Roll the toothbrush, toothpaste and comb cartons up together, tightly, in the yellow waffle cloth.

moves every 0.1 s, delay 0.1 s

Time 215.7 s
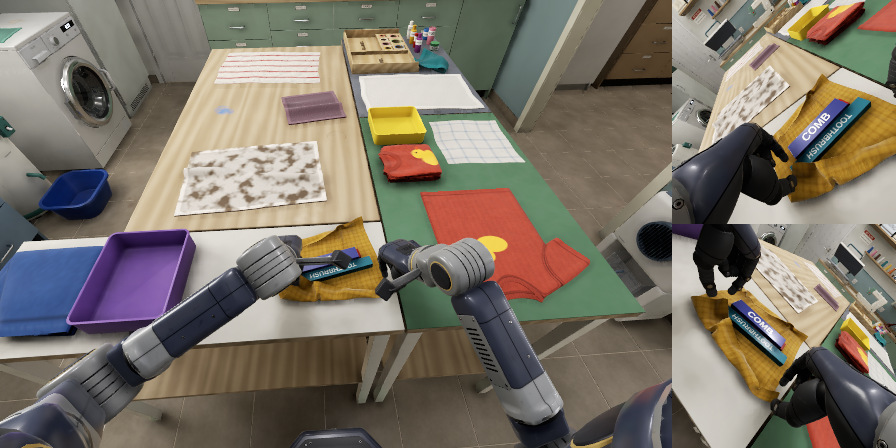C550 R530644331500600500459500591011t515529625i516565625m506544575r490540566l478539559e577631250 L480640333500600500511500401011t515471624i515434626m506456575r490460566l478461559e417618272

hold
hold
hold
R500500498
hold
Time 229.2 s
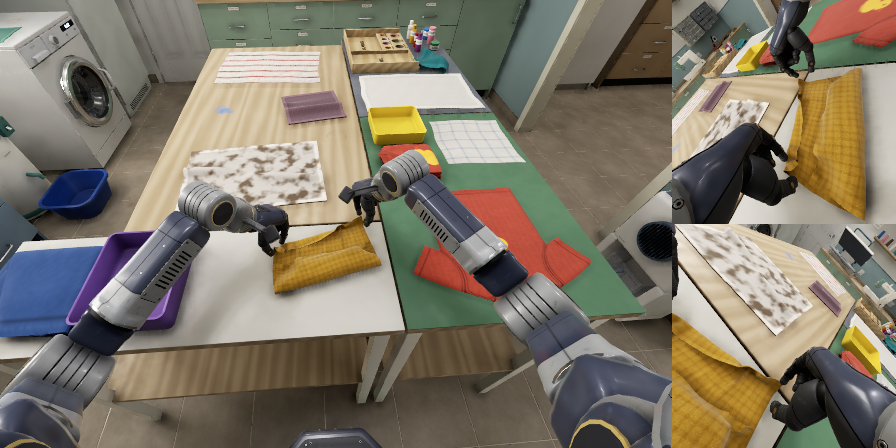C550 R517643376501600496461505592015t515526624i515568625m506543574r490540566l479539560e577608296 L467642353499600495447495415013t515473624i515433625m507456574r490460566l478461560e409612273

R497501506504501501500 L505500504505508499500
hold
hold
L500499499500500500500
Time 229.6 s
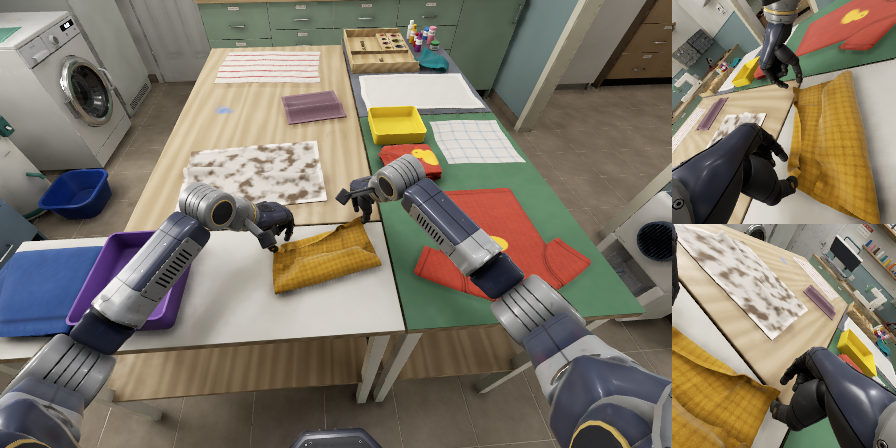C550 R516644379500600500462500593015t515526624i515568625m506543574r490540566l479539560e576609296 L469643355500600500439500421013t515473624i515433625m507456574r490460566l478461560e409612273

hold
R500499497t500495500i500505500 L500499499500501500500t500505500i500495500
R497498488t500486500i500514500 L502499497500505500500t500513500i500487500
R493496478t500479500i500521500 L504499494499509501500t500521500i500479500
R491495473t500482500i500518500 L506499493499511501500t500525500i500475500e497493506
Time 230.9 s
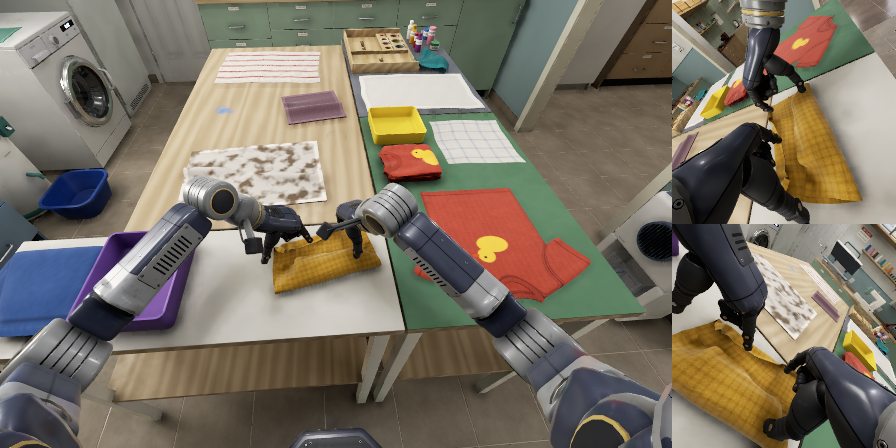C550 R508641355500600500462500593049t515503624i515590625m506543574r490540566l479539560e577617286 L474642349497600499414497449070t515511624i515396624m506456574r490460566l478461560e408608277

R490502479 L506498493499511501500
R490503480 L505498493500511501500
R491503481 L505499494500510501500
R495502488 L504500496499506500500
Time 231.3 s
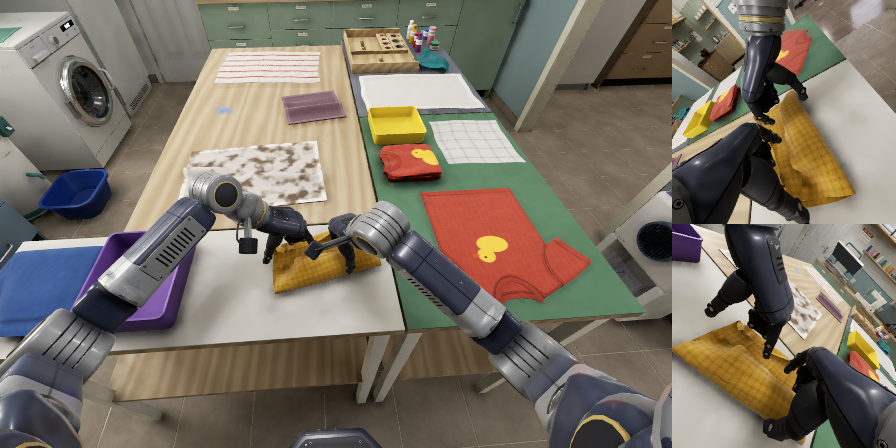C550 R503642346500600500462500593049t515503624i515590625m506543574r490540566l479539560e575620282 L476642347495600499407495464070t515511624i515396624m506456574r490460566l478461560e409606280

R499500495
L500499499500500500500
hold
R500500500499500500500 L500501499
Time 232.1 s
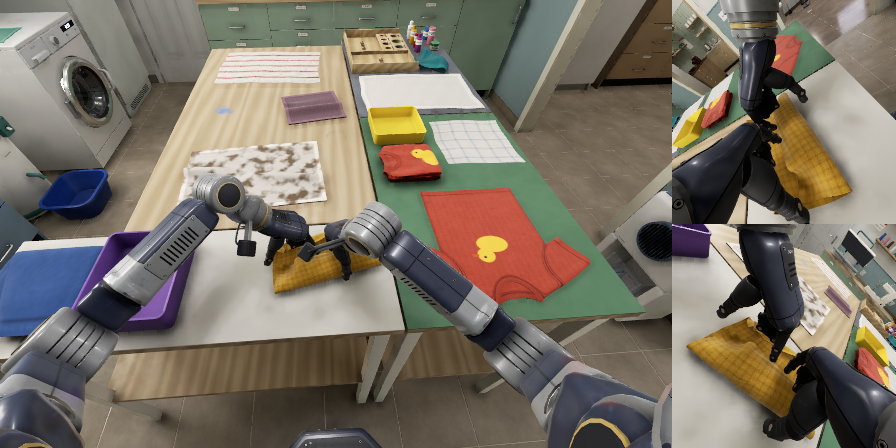C550 R502644344502600492462508592049t515503624i515590625m506543574r490540566l479539560e573619285 L476645346495600498405495469070t515511624i515396624m506456574r490460566l478461560e410607281

R503510501 L497508499
R505508500 L496508496
R510505501 L492504495
R515502502 L488501494i500501500
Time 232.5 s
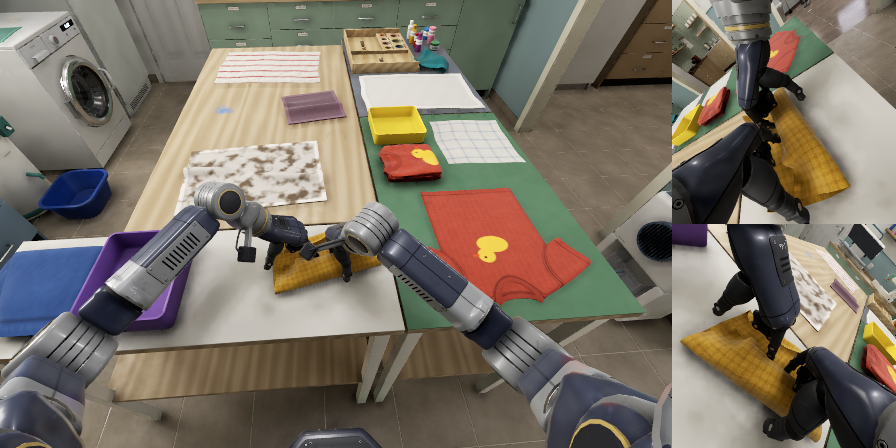C550 R503649345503599490462511592049t515503624i515590625m506543574r490540566l479539560e573620283 L475649346495600498405495469070t515511624i515395624m506456574r490460566l478461560e410608279

R517500503e509499495 L485500494
R517499504e509498497 L484499493i500501500
R517499504 L484499493
R516499504 L485500494
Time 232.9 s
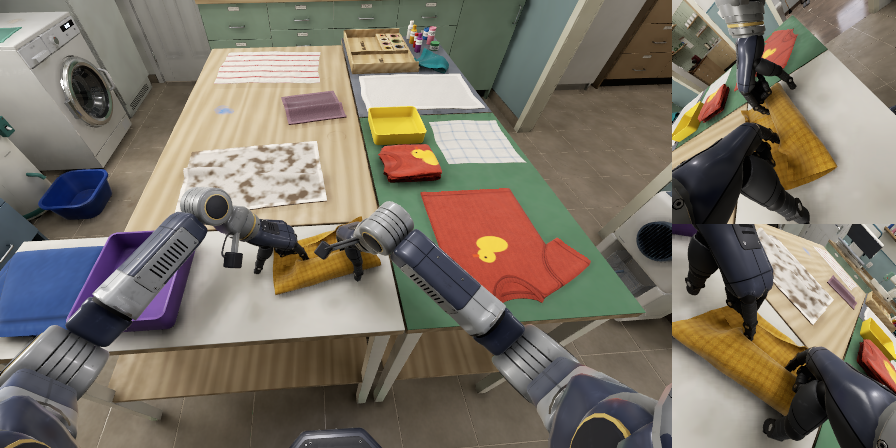C550 R510650347503599490462510592049t515503624i515590625m506543574r490540566l479539560e577620281 L469650344495600498405495469070t515511624i515396624m506456574r490460566l478461560e407609274

R516499504 L486500495i500499500
R516499504 L487499496
R512496507 L488495499
R507491510 L490491503i500501500
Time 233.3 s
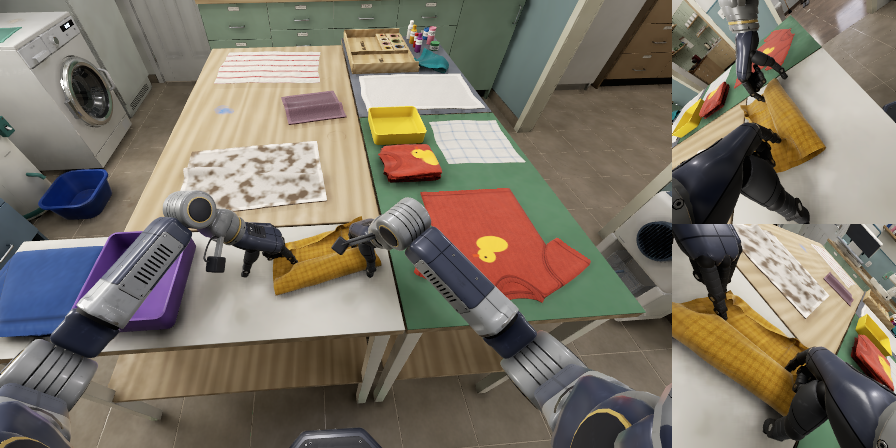C550 R517649349503599490462510592049t515503624i515590625m506543574r490540566l479539560e579621278 L463650342495600498405495469070t515511624i515395624m506456574r490460566l478461560e405610271

R504483513 L493484506
R502479514 L496480507
R500484508 L498486505
R500494502 L499495501e497494504
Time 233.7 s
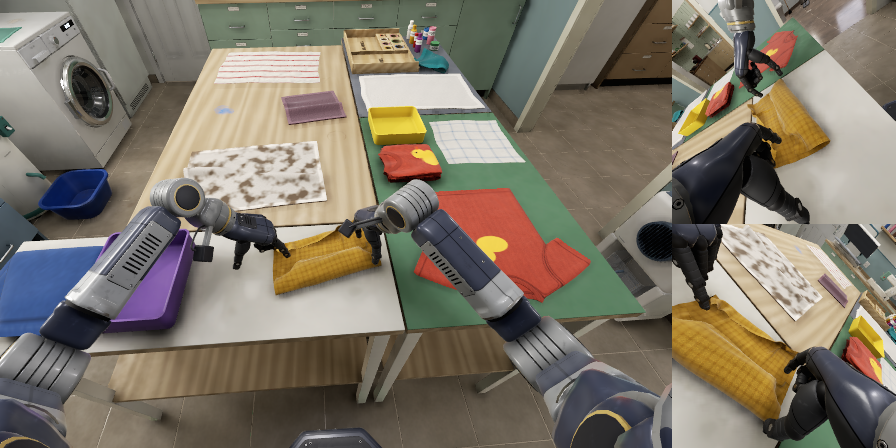C550 R519643354503599490462510592049t515503624i515590625m506543574r490540566l479539560e580617284 L459644345495600498405495469070t515511624i515397624m506456574r490460566l478461560e403607273

hold
hold
hold
hold
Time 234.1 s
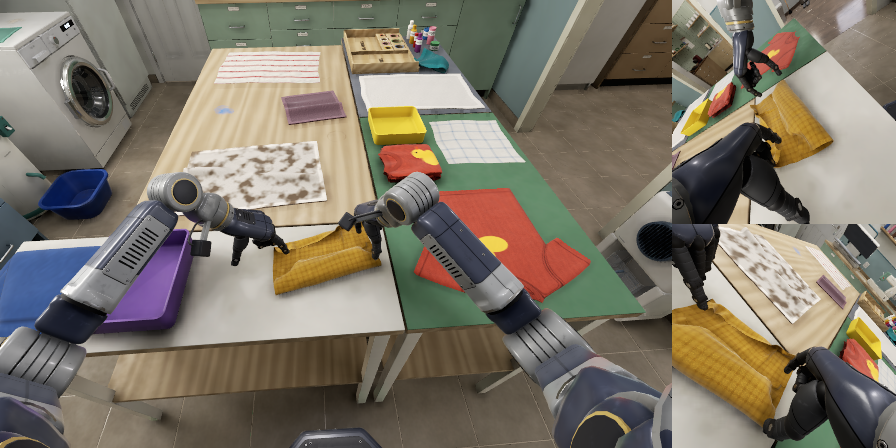C550 R519642355503599490462510592049t515503624i515590625m506543574r490540566l479539560e580616285 L459642345495600498405495469070t515511624i515396624m506456574r490460566l478461560e402606274

hold
R500500505501500501500t500503500i500498500 L503499501501495500500t500496501i500503501
R499501511t500511500i500490500 L505498504501489499500t500488501i500515501
R499501514502500500500t500513500i500488500 L506498505501487499500t500486500i500516501
R499501515502500500500t500512500i500488500e500493509 L506499505501487499500t500489500i500513500
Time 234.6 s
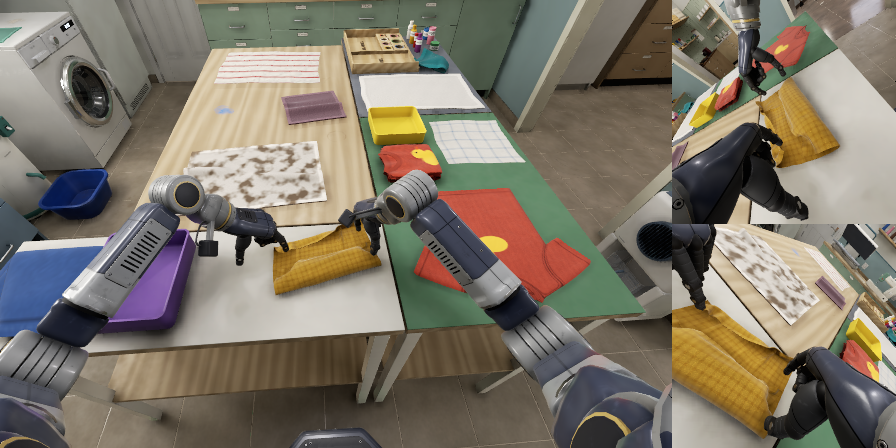C550 R518642359502600491462509592040t515509624i515585625m506543574r490540566l479539560e580615286 L460642347496600499409496459057t515503625i515406625m506456574r490460566l478461560e403607273

R499501515502500501500t500510500i500488500 L506499504501487499500t500490500i500512500
R499501514502500501500t500509500i500489500 L506499504501487499500t500487500i500513500
R499500513503500501500t500508500i500495500 L505500504500487500500t500488500i500512500
R498500513t500498500 L506500504500487500500t500490500i500512500
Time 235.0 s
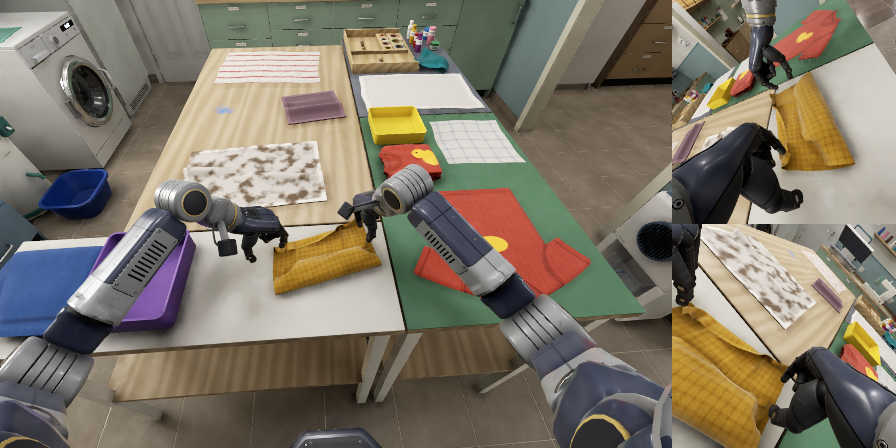C550 R518643366501600494462506592020t515522624i515570626m506543574r490540566l479539560e579613290 L463642349498600499419497442034t515488625i515422625m506456574r490460566l478461560e404609271

R499501514502500500500t501506499i501490498m500500499r500500499l500500499 L506501504501487499500t500491500i500510500
R499501514502500500500t500502500i500497500m500500501r500499500l501500500 L506501505501487499500t500491500i500505500
R499501514503500501500t500507499i500494499m500501500r500500499 L506502505501487499500t500494500
R499501514t501515496i502487496m500500498r500500498l500501498 L506502504501487499500t500494498i501509498m500500499l501500499e504503501
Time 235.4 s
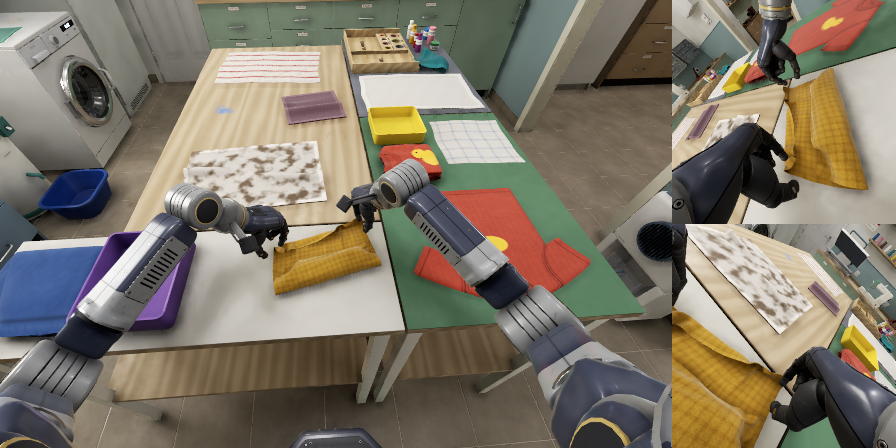C550 R517643372501600497462503592013t515526624i516565625m506543574r490540566l479539559e577611293 L465643351499600499432498427018t515477625i515432625m507456574r490460566l478461560e406611271

R499501514502500500500t500501500i500499500m500501500r500501500l500501500 L506502504501487500500t500498500i500502500m499500500l501500500
R498501512502500500500t499496501i499506501m500500501r500500501l500500501 L505501504501488500500t500494499i500505499l500500499
R500500507 L504501502501493499500t501486497i502511497m500500497r500499498l500500498
Rt500496501i499505501 Lt500499500i499500500m501500500r500499500l500499500
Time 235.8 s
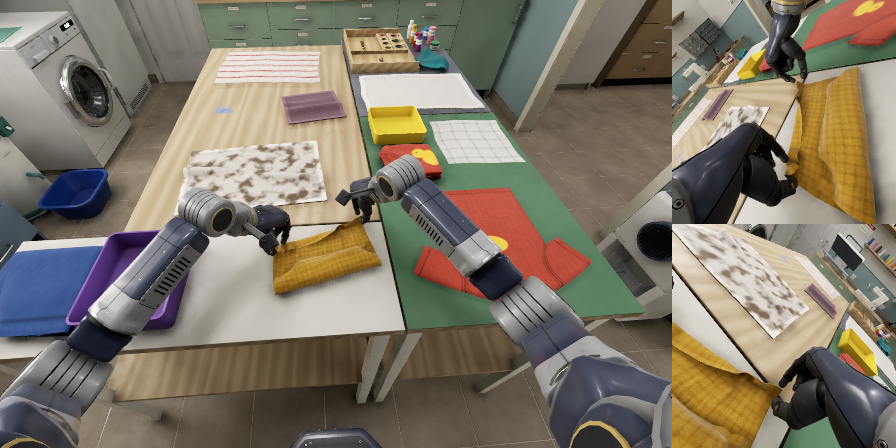C550 R516644378501600499462501593011t515528624i516564625m506544574r490540566l479539559e575609295 L467644354500600500447500415011t515472624i516437625m506456574r490460566l479461559e409613271

R500499499 L500499499i499495501m500500501r500500501l500500501
R500499499501500500500 Lm500500502
hold
R500500499 L500500499t500503501i500496501
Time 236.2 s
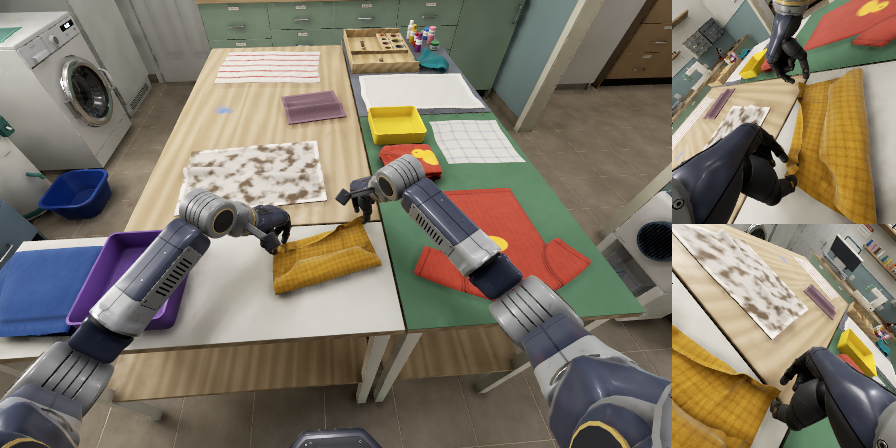C550 R516644379500600500462500593014t515526624i515567625m506544574r490540566l479539560e575609296 L468644354500600500447501415011t515472624i515435625m506456574r490460566l478461560e409613271

R500504498 L500503499
R500507498 L500506498t500502500i500498500
R500508499 L500507498
R500508499 L500508499
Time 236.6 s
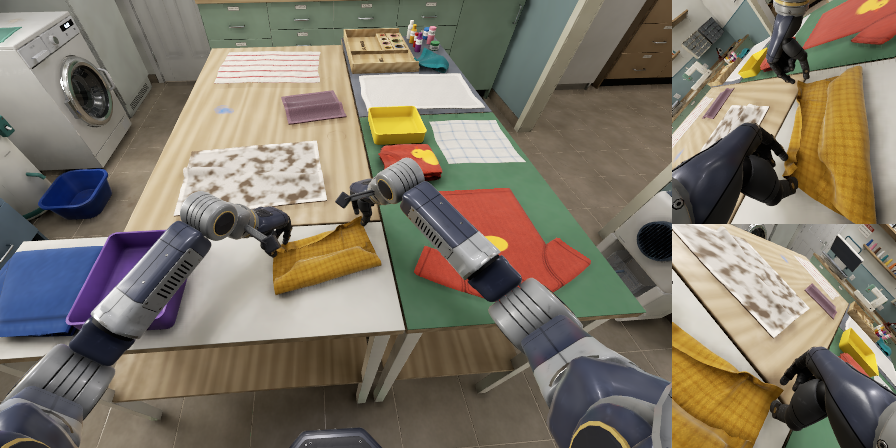C550 R516646379500600500462500593014t515526624i515567625m506544574r490540566l479539560e575610295 L467645354500600500447501415015t515474625i515432625m506456574r490460566l478461560e409614270

R500508499 L500509499
R500507499 L500509499
L500505499
R500501499
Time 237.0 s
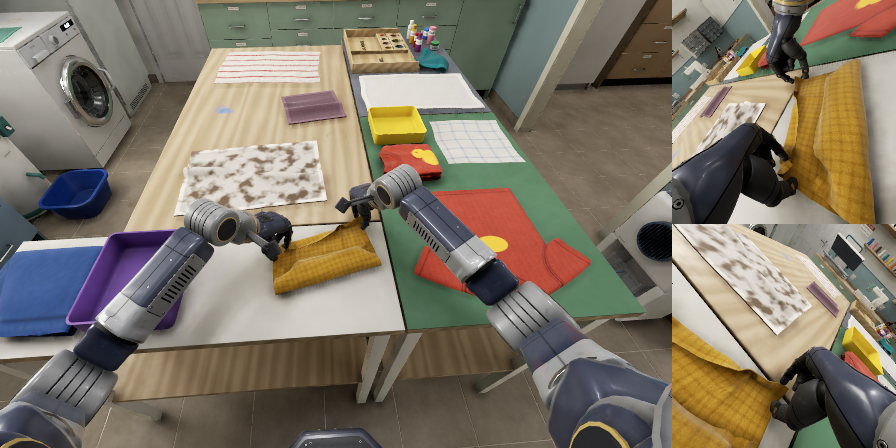C550 R516650379500600500462500593014t515526624i515567625m506544574r490540566l479539560e574611294 L467649354500600500447500415015t515474624i515432625m506456574r490460566l478461560e410615269

hold
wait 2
Rt500505500i500495500 L501499500t500495500i500504500
L501500501
Ri500495500 L501500501i500504500
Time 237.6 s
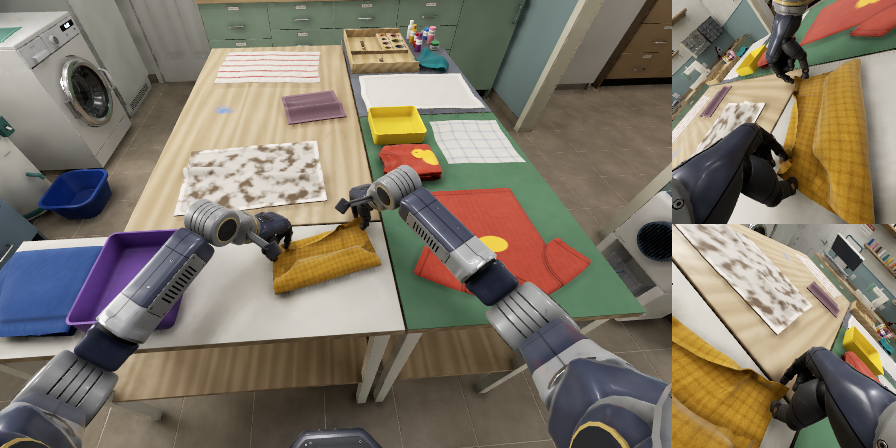C550 R516650379500600500462500593013t515527624i515566625m506544574r490540566l479539560e574611294 L467650354500600500447500415014t515474624i515433625m506456574r490460566l478461560e410616269

Rt500504500i501495500 L501499501t500496500i500504500
Rt500503500i501495500 L501499501t500497500i500504500
Rt500504500i501495500 L502499501t500497500i500504500
Rt499504500i500495500 Lt499496500i500505500
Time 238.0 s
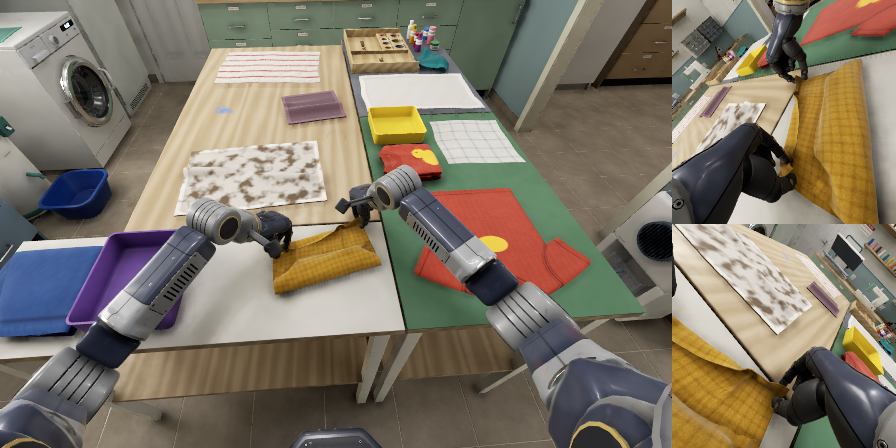C550 R516650379500600500462500593004t515532624i516560626m506544574r490540566l479539560e574611294 L468650355500600500447500415006t515468624i516438625m506456574r490460566l478461560e410615270

Rt499504500i500495500 L501500500i500505500
Rt500504500i501495500 L501500501t500496500i501505500
Rt500504500i501494499 L502500501t500496500i500505500
Rt500504500i501494499 Lt500496500i500505500
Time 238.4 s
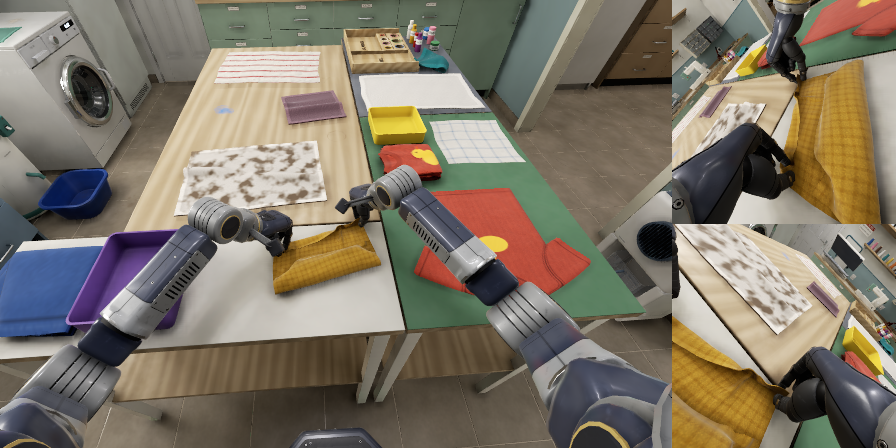C550 R516650379500600500462500593000t515537624i516554626m506544574r490540566l479539560e574611294 L468650355500600500447500415000t515464624i516444626m506456574r490460566l478461560e411615271

Rt500505500 L501499500t500496500i501505499
Rt500506500i501495499 Lt500495500i501506499
Rt500507499i501494498 Lt500494500i501506498
Rt501507498i501493498 Lt500493499
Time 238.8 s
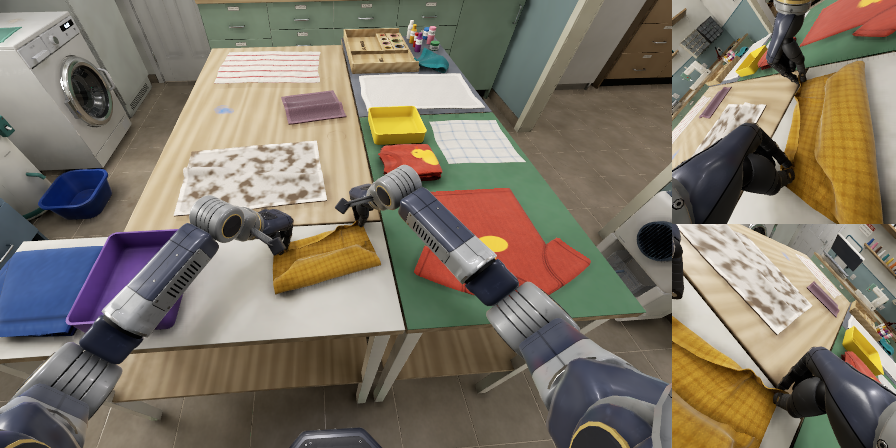C550 R516650379500600500462500593000t515538625i517553626m506544574r490540566l479539560e574611294 L469650356500600500447500415000t515462625i516447626m506456574r490460566l478461560e411615271

R500498499t501516494i502485494m500500497r500500498l500501498 L500499499i501505498
R501494498t502523491i503479491r500500497l501500497 L498494498t501486495i502513496m500500498r500500498l501499498
R501490496t502524490i504477490m500500497e504496502 L497489498t503480492i504521492m500500497r500500497
R501488496m500500497r500500497l501500497 L497487498t503477490i504524490m500500497l501500497
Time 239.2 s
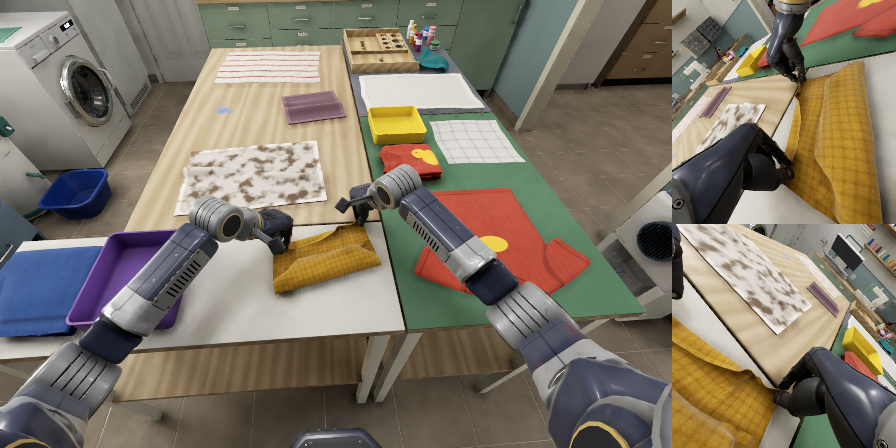C550 R516649379501600500462500593000t515539625i516552626m506544572r490540564l479539558e575611294 L468649356500600500447500415000t515460625i516446626m506456574r490460566l479461560e411615271

R501488496m500500497r500500497 L497488498m500500497r500500497l501500497
R501492498m500500497l500500498 L498492499m500500497r500500497
Rm500500497r500500497l500500498 Lm500500497r500500497l500500498
Rm500500497l500500498 Lm500500497r500500497l500500498
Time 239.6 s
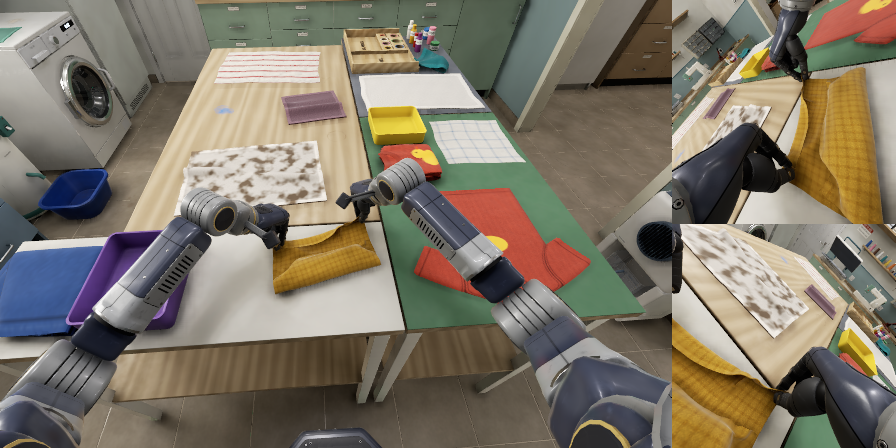C550 R516645378500600500462500593000t515539625i517552626m506544569r490540561l479539555e576610295 L467644356500600500447501415000t515461625i517448626m506456570r490460562l479461556e409613272

Rm500500497r500501497l500501498 Lm500500497l500500498
R500498498m500500497l500501498 L500499498m500500497r500499497l500499498
R501493496501499501500 L499494499500498501500m500500497l500499498
R502488493502497501500m500501498r499501498l500501499 L499489499500496501500m500500497l500499498
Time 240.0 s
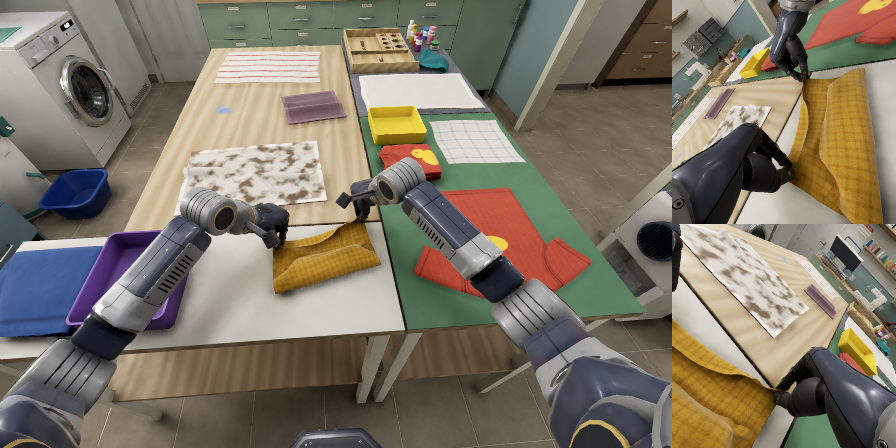C550 R516645377500600500462500592000t515539625i517552626m506544565r490541558l479540553e576610295 L467644355500600500447500415000t515461625i517448626m506456566r490460559l479460553e409613272

R502487492502496500500l500501499 L499487499500496500500m500499498r499499498
R501487491502496500500 L499488498500497500500l500499499e496494504
R502487490502497501500r500502499l500501499 L499488497501498500500m500499499r499499499
R502488490502498501500 L499488495501498500500r500498499
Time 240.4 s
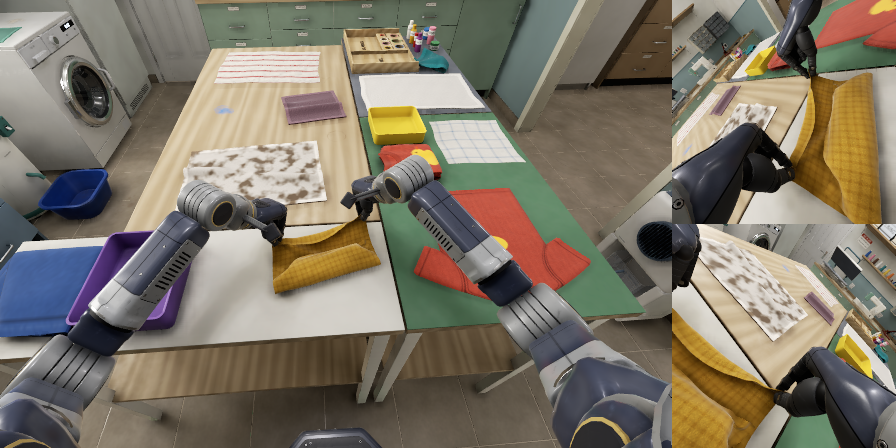C550 R517640375500600503457497590000t515539625i517552626m506545563r490541556l478541551e578610293 L466640355500600500452500412000t515461625i517448626m506455563r490459557l478459551e409612273

R503489489503499501500 L500489493
R503490488503500501500 L501489491501500500500
R504491487503500500500 L501490491502500501500
R503491488503500500500 L500491492
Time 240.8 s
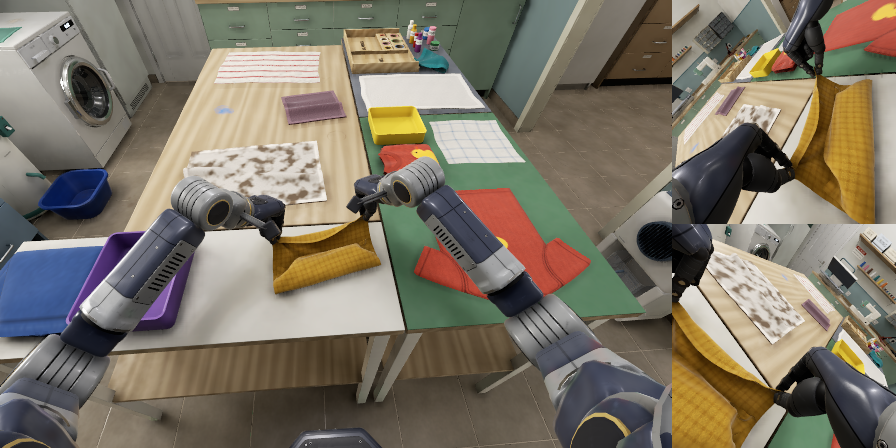C550 R518635370498600507456493589000t515539625i517552626m506545563r490543556l478542551e581612289 L466635353500600502453501412000t515461625i517448626m506455563r490457556l478459551e408611273

R501494493 L500494495501500500500
hold
R500500499
hold
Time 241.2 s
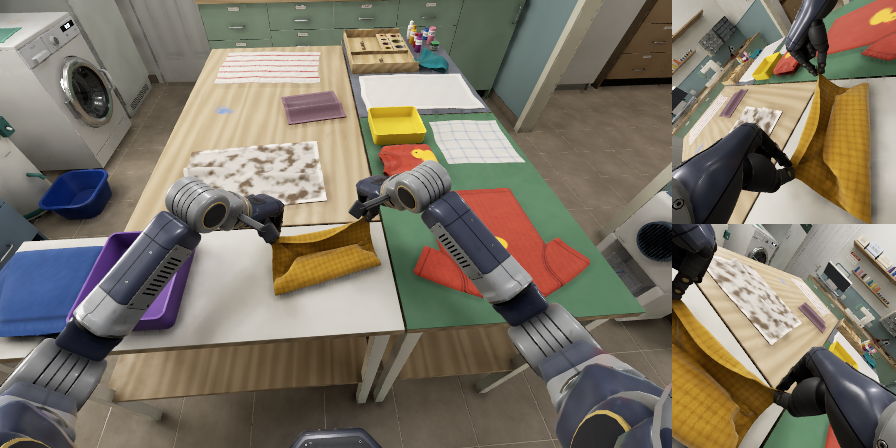C550 R519632368498599510456490589000t515539625i517552626m506545563r490543556l478542551e582614287 L466632351499600504453503412000t515461625i517448626m506455563r490457556l478459551e407612272

L501500498
R501502496502500501500 L501502496501500501500
R502504494503500501500 L501504493502500501500
R503504493503500501500 L502504492503500500500
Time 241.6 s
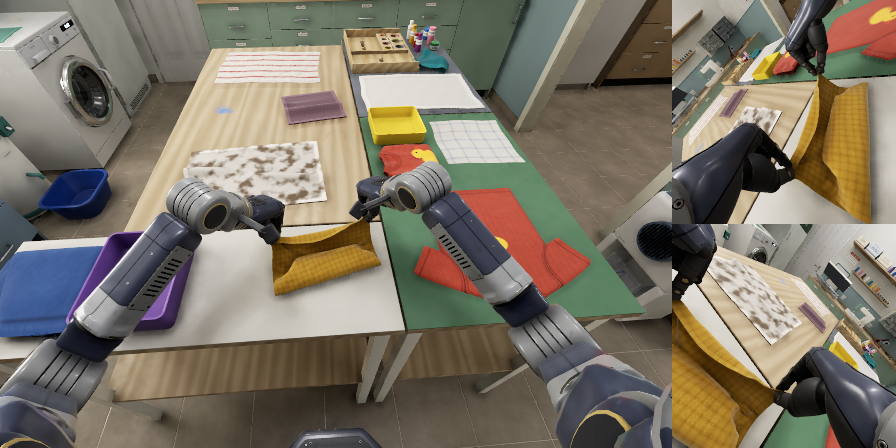C550 R519633367497599511456489589000t515539625i517552626m506545563r490543556l478542551e582615286 L467633351499600504453503412000t515461625i517448626m506455563r490457556l478459551e407612271

R503504492503500501500e503506489 L502503492503500500500
R503503491503500500500 L502503491503500501500
R503501492503500500500 L502501492503500501500
R501499495 L501500495502500501500
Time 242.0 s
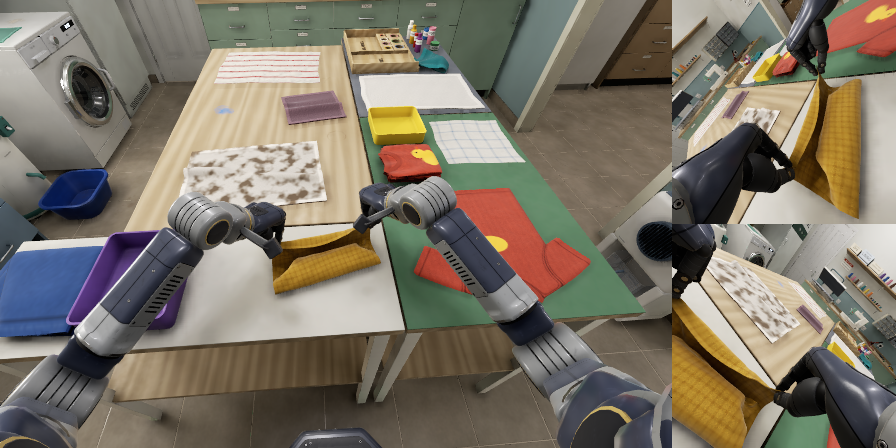C550 R520635364496599515456485589000t515539625i517552626m506545563r490543556l478542551e583618280 L467635348498600508453506412000t515461625i517448626m506455563r490457556l478459551e408615267

hold
R500500499 L500500499
hold
R501499498 L501499498
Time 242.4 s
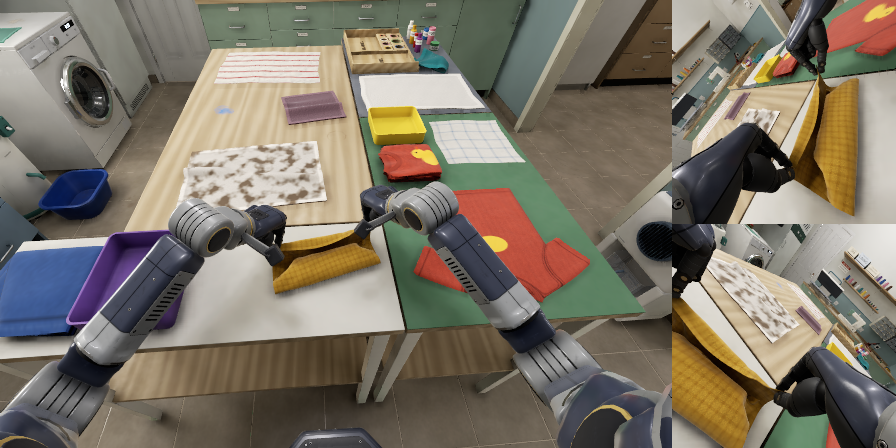C550 R520635364496599517456483588000t515539625i517551626m506545563r490543556l478542551e583619279 L468635347497599510453508412000t515461625i517448626m506455563r490457556l478459551e408616265

R502497492502500501500 L502497493502500500500
R503495487504500501500 L503495487504500501500
R505495485505500501500 L504495484505500501500
R505496485505500501500 L505496485505500501500
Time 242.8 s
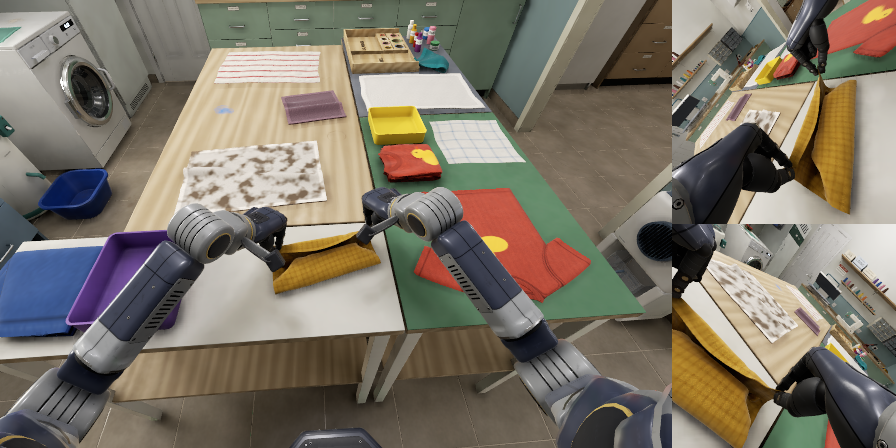C550 R521634361495598519456481588000t515539625i517551626m506545563r490543556l478542551e583621275 L468634344496599513453510412000t515461625i517448626m506455563r490457556l478459551e409618263

R504499485505500502500 L504499485505500501500e502507485
R505501485506500502500 L504501485506500502500
R505503485506500501500 L504502485506500502500
R505504485506500501500 L505503485506500501500
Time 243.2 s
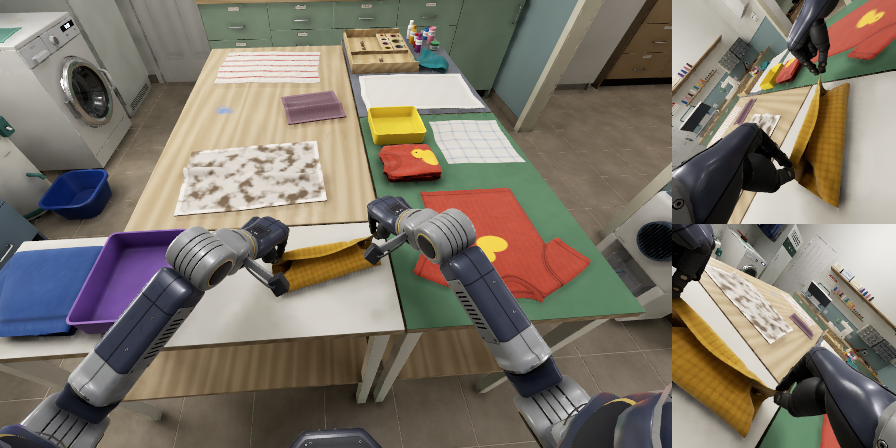C550 R523633355493596528457472586000t514539625i517551626m506545563r490543556l478542551e580627263 L470633338494598521453516413000t515461625i517448626m506455563r490457556l478459551e411622255

R504505485505500501500 L504505486506500501500
R504506486505500501500e474510466 L504506487505500501500
R503506489504500501500 L503506489503500501500
R503505492503500501500 L503505491502500501500
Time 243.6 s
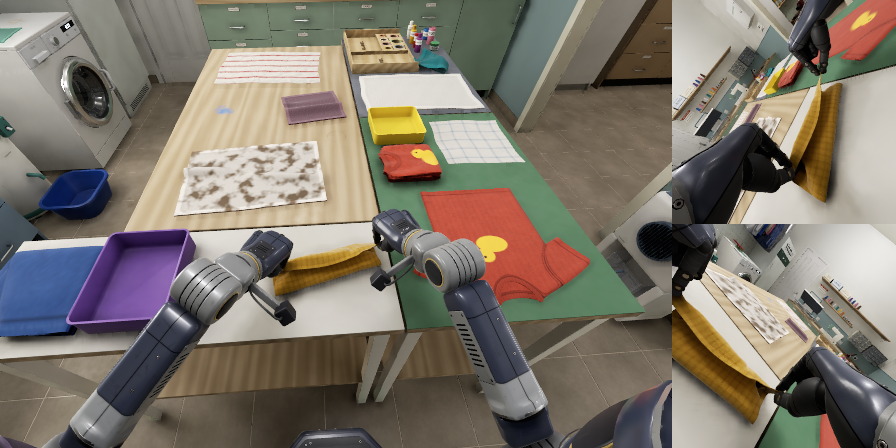C550 R525636350491593535457464583000t514539625i517551626m506545563r490543556l478542551e571633247 L472635333493595530453523415000t515461625i517448626m506455563r490457556l478459551e415626245

R502505492e437504476 L502505493502500501500
R501503493502500500500 L502503494502500501500
L501501496
L500500498
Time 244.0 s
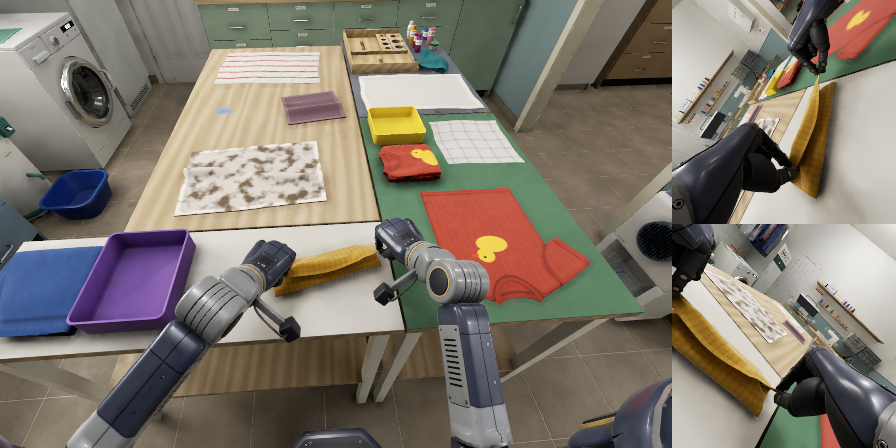C550 R526637347490591539458460582000t514539625i517551626m506545563r490543556l478542551e546634237 L473638330491594533452525416000t515461625i517448626m506455563r490457556l478459551e415627240

hold
hold
hold
hold
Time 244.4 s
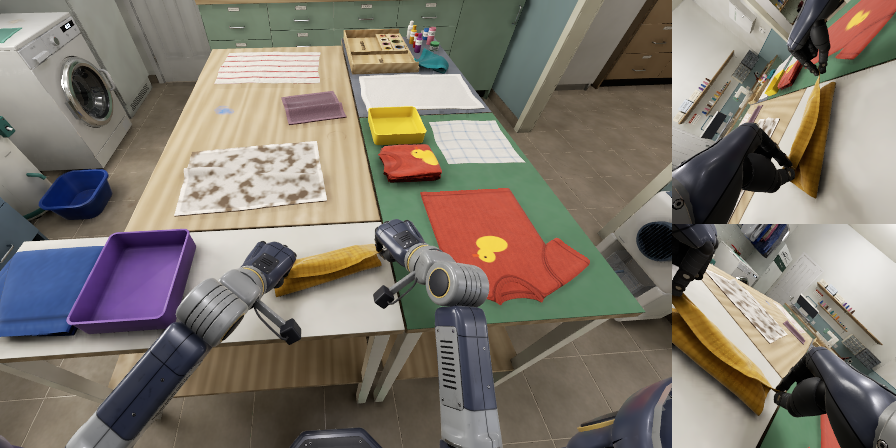C550 R526638347491591539458461582000t514539625i517551626m506545563r490543556l478542551e544634237 L473638330491594533452525416000t515461625i517448626m506455563r490457556l478459551e415626240

R501502497 L501503496501500500500
R502506494 L502506493
R502508493 L502507492502500500500
R502508493 L503507492
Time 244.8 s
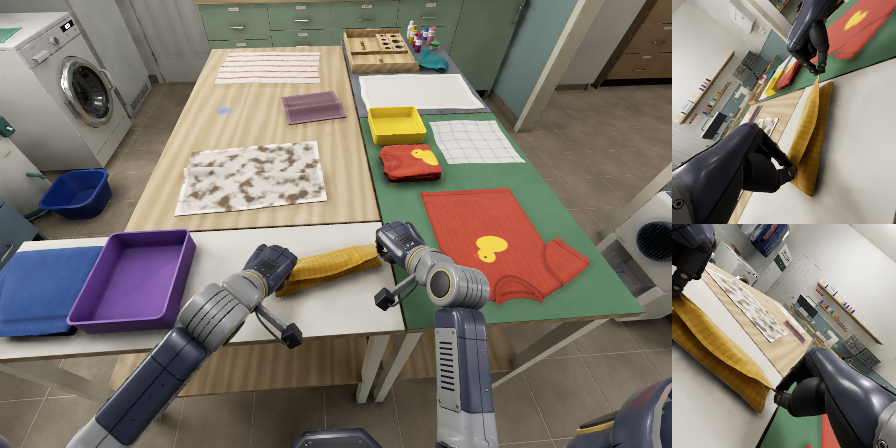C550 R527639346491591539458461582000t514539625i517551626m506545563r490543556l478542551e540633235 L474639329491594533452525416000t515461625i517448626m506455563r490457556l478459551e414626238

R502508494 L502508493501500500500
R502509495 L502509493501500500500
R501510496 L502509494
R501509497 L502509495501500501500
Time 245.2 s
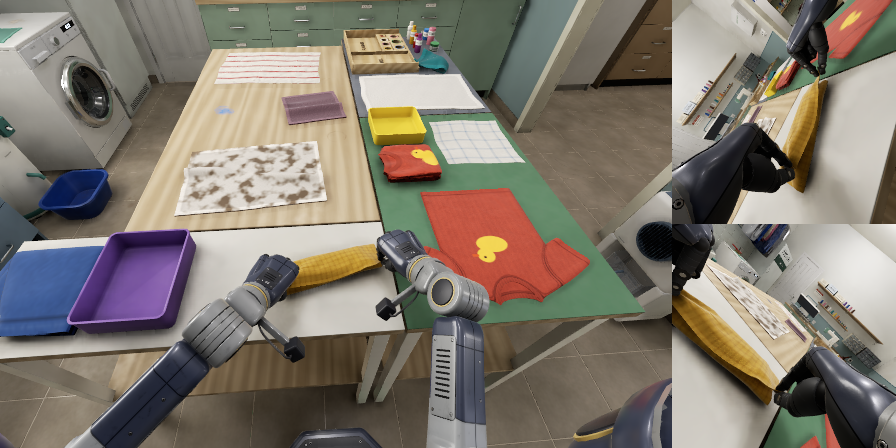C550 R527643344491591539458461582000t514539625i517551626m506545563r490543556l478542551e534631232 L475643326491593536452527417000t515461625i517448626m506455563r490457556l478459551e411624236

R501509498 L501510496
R501509499 L501510497
R500509500e496499499 L500510500e500500496
R500509501e497499500 L500509501e501501497
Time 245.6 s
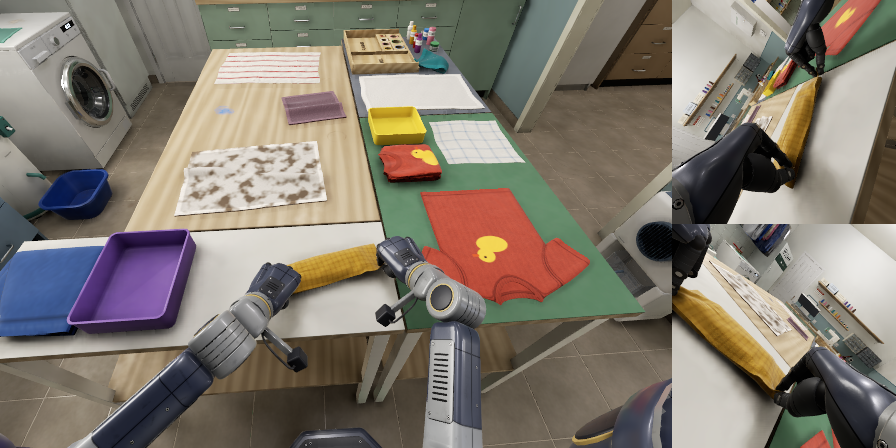C550 R528647343491591539458461582000t514539625i517551626m506545563r490543556l478542551e532630230 L475647325490593536452528417000t515461625i517448626m506455563r490457556l478459551e409623234

R500505501 L501506500e500501499
Le500500499
L500499499
hold
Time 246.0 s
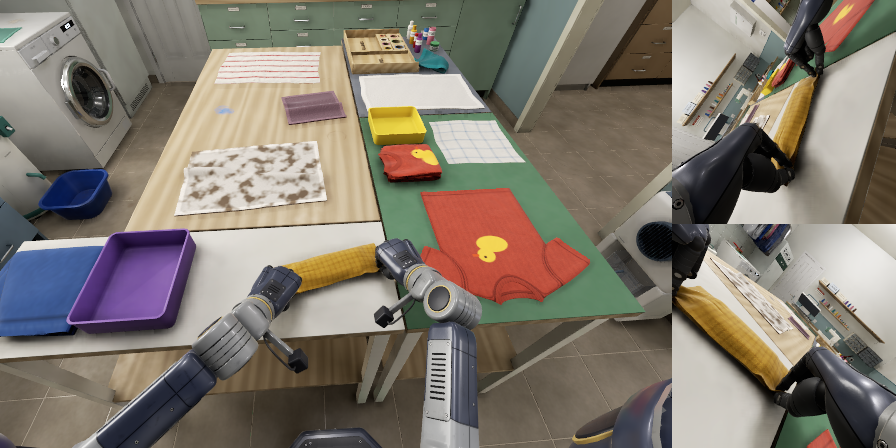C550 R527650344491592539458461582000t514539625i517551626m506545563r490543556l478542551e531630230 L475650325490593536452528417000t515461625i517448626m506455563r490457556l478459551e410623233

hold
hold
R500500500 L500500501
R500500502499500500500 L499500503499500499500
